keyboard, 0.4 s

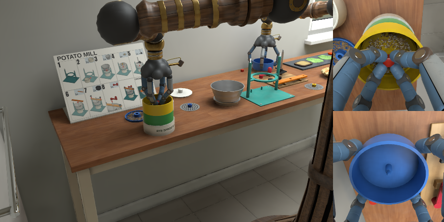R 591 590 1939, -1 100 0, -37 0 -93, 121, tips 0 -70 179, 71 1 179, 0 70 179, -70 0 178. L -58 509 1201, 0 100 0, 92 0 -40, 15, tips 0 17 179, 16 0 179, 0 -18 179, -18 0 178. Base. Camera 642, -2 42 91, 100 4 0

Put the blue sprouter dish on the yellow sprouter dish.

R> a62 r35 s48 x15 L> a1 r2 s1 z4 thumb 0 13 6 index 17 -1 9 middle 0 -18 9 ring -17 0 8
